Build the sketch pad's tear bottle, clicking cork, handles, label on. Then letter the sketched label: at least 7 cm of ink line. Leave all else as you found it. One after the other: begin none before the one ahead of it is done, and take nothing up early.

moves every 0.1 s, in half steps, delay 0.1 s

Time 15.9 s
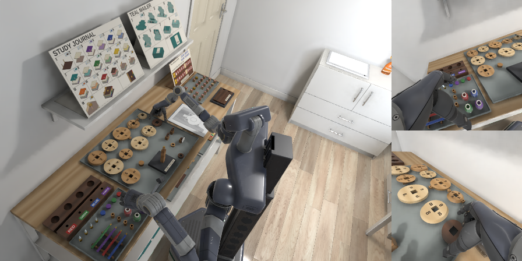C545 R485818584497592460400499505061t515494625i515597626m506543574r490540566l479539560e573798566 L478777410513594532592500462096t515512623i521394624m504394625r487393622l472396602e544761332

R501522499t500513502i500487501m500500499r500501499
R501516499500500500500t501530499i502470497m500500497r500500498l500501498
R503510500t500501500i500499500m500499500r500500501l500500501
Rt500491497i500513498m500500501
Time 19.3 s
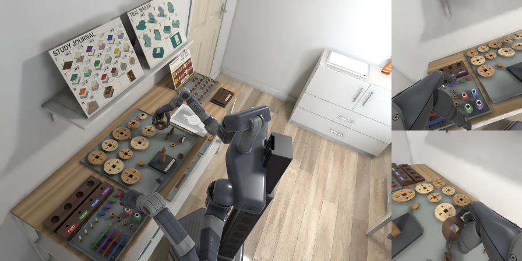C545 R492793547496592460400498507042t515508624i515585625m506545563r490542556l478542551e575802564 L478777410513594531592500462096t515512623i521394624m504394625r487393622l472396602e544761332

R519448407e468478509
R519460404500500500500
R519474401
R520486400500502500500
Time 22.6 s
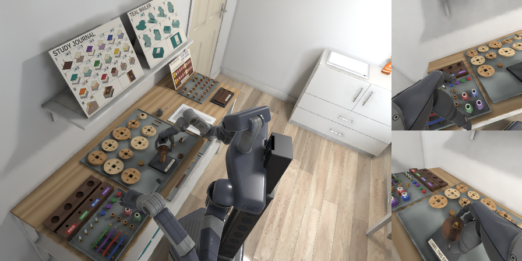C545 R500796503496591460400499508042t515507624i515585625m506545563r490543556l478542551e568807558 L478777410513594532592500462096t515512623i521394624m504394625r487393622l472396602e544762332

R501544501e536530478
R501548501e541532475
R501550501
R503550500
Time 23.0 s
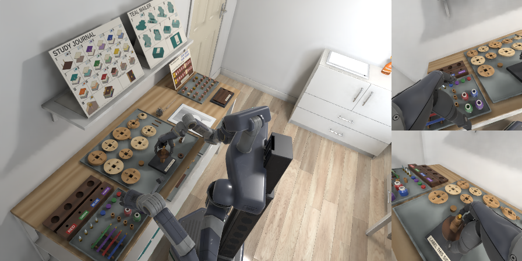C545 R500805503496591460400499508042t515507624i515585625m506545563r490543556l478542551e575813553 L478777410513594532592500462096t515512623i521394624m504394625r487393622l472396602e544762332

R503548500
R501544501
R501540501
R503530500
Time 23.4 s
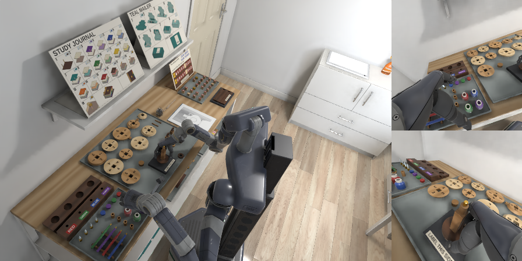C545 R500816503496591460400499508042t515507624i515585625m506545563r490543556l478542551e583820544 L478777410513594532592500462096t515512623i521394624m504394625r487393622l472396602e544762332

R503520500
R501510501
Rt499514499r500501500
hold
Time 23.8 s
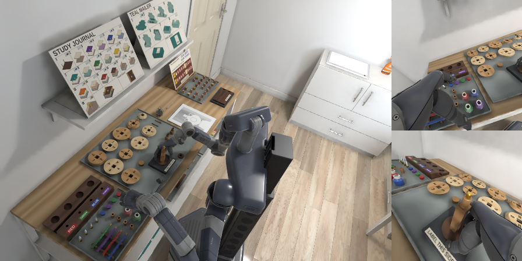C545 R500819503495591460400499508042t516507624i515585625m506545563r490543556l478542551e587822539 L478777410513594532592500462096t515512623i521394624m504394625r487393622l472396602e544761332

hold
Rt499507500i501493500
Rt500501500i500501500r500499500
Rt500499500i500502500
Rt500497500i500502500
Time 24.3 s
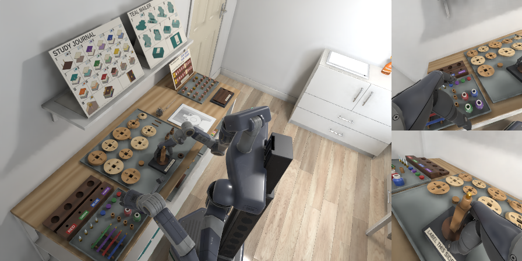C545 R500819503496592460400499508043t516507624i515585625m506545563r490543556l478542551e586822540 L478777410513594532592500462096t515512623i521394624m504394625r487393622l472396602e544762332

Rt500495500i500503500
Rt499493500i500506500m500499503r500499502l500499501
Rt498492500i500505500m500499507r500499504l501497503
Rm500498507l500499503
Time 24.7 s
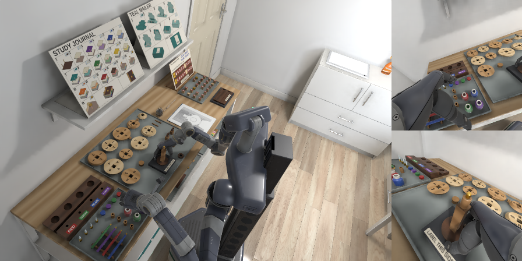C545 R500819503496592460400499508048t517505624i515591625m506544564r490542557l478542552e587822540 L478777410513594532592500462096t515512623i521394624m504394625r487393622l472396602e544762332

Rt497493500m500499507r500499507l501498505
Rm500500505r500499505l500499504
Rt497494500m500501504r500499505l501499504
Rt497495499
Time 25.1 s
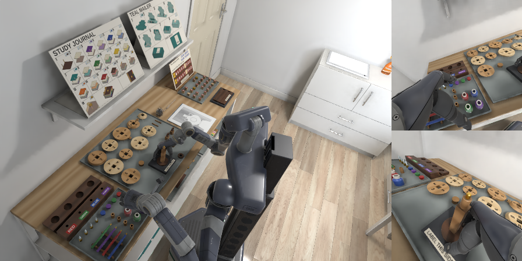C545 R500819503496591460400499508052t516501625i515592625m506543573r490540564l478539557e586822540 L478777410513594532592500462096t515512623i521394624m504394625r487393622l472396602e544762332

Rt497496499l500500502
Rt497497499l500500501
hold
R503494500t497490499i500509500
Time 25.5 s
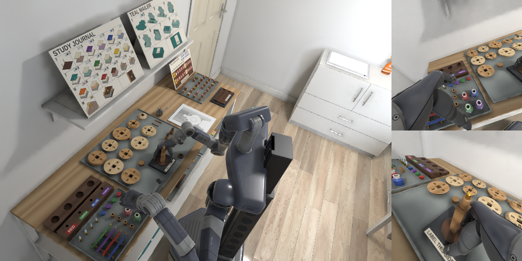C545 R500819503496592460400499508055t515497624i515592625m506544574r490540566l479539559e586822540 L478777410513594532592500462096t515512623i521394624m504394625r487393622l472396602e544762332

R503476500t498489498
R503450500t500494499e467472546
R503426500t502502501e446454567
R501410501e430440569
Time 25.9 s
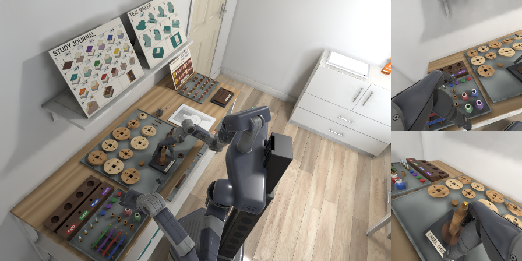C545 R500812503496592460400499508069t513488623i515601625m506544574r490540566l479539559e583820545 L478777410513594532592500462096t515512623i521394624m504394625r487393622l472396602e544762332

R500402500e421430564
R499400499e421424555
R497404500e426422544
R478424504
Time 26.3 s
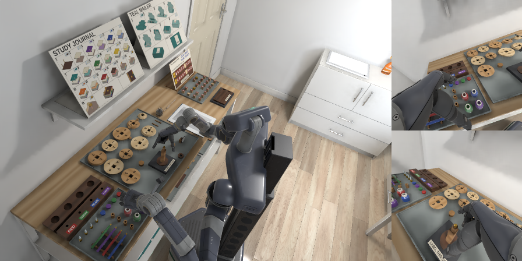C545 R500791503495592460400498508066t515492624i515601625m506544574r490540566l479539559e567805559 L478777410513594532592500462096t515512623i521394624m504394625r487393622l472396602e544762332

R447456509
R421482513
R409498515500498500500
R409510515e468484490
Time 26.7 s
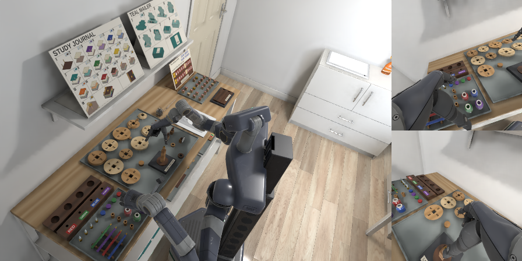C545 R486782505496592460400499507066t515492624i515601625m506544574r490540566l479539559e554793562 L478777410513594532592500462096t515512623i521394624m504394625r487393622l472396602e544762332

R412522515e475492489
R420538514500500503500e482506484
R427552512e488514484
R431566514e492518482
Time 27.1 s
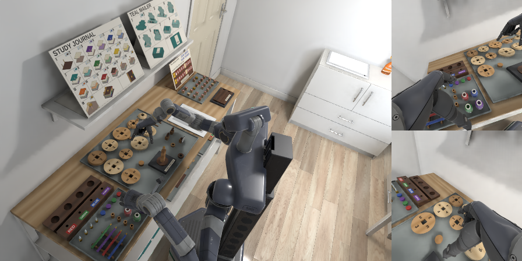C545 R467788508497591460400499506066t515492624i515601625m506544574r490540566l479539559e548791560 L478777410513594532592500462096t515512623i521394624m504394625r487393622l472396602e544761332

R436576512e495522479
R441580509499500501500
R445576510
R455562508501500501500
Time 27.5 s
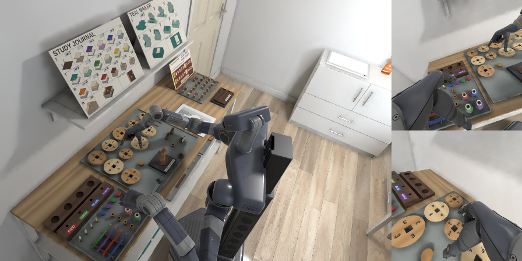C545 R453804510497591459400499506066t515492624i515601625m506544574r490540566l479539559e546795555 L478777410513594532592500462096t515512623i521394624m504394625r487393622l472396602e544762332

R469546507
R485528505
hold
hold
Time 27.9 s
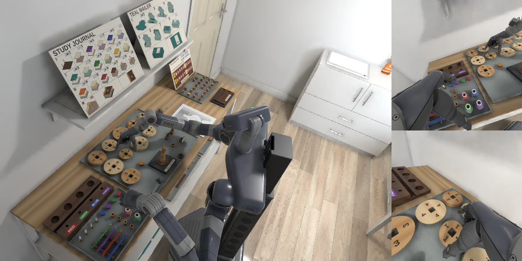C545 R447812512497591460400499506066t515492624i515601625m506544574r490540566l479539559e544797552 L478777410513594532592500462096t515512623i521394624m504394625r487393622l472396602e544762332

hold
R501514499499498501500
R500528497
R501536499
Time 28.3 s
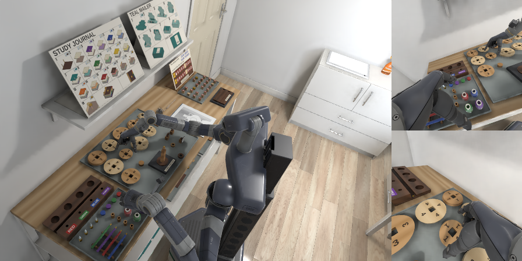C545 R447814511496591459400498505066t515492624i515601625m506544574r490540566l479539559e545798552 L478777410513594532592500462096t515512623i521394624m504394625r487393622l472396602e544762332

R504534498
R503528500
R501520501e503502500
R501510501
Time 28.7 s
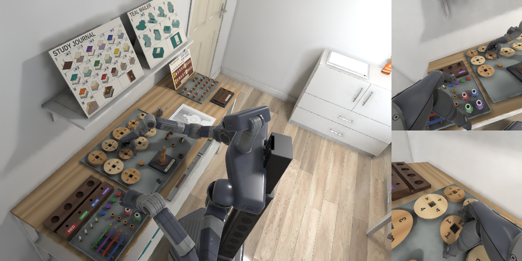C545 R447821511496591459400498505066t515492624i515601625m506544574r490540566l479539559e547801550 L478777410513594532592500462096t515512623i521394624m504394625r487393622l472396602e544762332

hold
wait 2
R503498500t501506500i500496500
hold
Rt500505500i500496500
